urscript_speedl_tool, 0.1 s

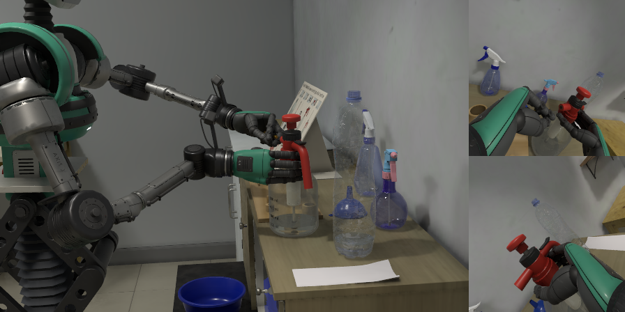R 119 297 1338, 85 14 50, 52 -9 -85, 50, tips 18 15 124, 22 80 125, 4 80 125, -12 83 121, -27 89 109. L 73 270 1429, 20 43 -88, -98 12 -16, 0, tips 11 -46 122, 23 -45 124, 6 -56 127, -10 -41 60, -22 -40 55. Base. Camera 1331, -1 21 98, 100 5 0

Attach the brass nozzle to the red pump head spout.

speedl(in_tool([0.000, 0.000, 0.000, 0.00, 0.00, 0.00]), a=5) # right
rq_move(162) # right
set_thumb([0.000, 0.000, 0.000]) # right
set_index([0.000, 0.000, 0.000]) # right
set_middle([0.000, 0.000, 0.000]) # right
set_ring([0.000, 0.000, 0.000]) # right
set_little([0.000, 0.000, 0.000]) # right
speedl(in_tool([0.007, -0.007, -0.021, -0.06, 0.38, -0.37]), a=5) # left
rq_move(255) # left
set_thumb([0.000, 0.000, 0.000]) # left
set_index([0.000, 0.000, 0.000]) # left
set_middle([0.000, 0.000, 0.000]) # left
set_ring([0.000, 0.000, 0.000]) # left
set_little([0.000, 0.000, 0.000]) # left
set_base([0.000, 0.000, 0.00])
